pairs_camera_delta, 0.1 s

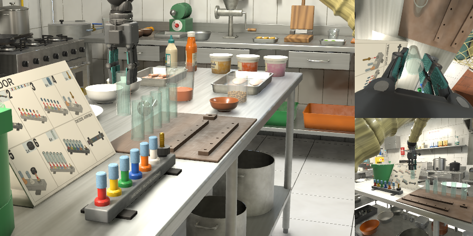R -148 -114 1619, 1 97 24, 94 7 -33, 37. Base. Camera 1388, -1 -97 -24

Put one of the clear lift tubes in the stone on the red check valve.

position x=-1 y=+8 z=-51 rotation rx=-0.2 ry=+0.0 rz=+0.0 grip=-37 | base forward=+0 left=+0 turn_left=+0.0
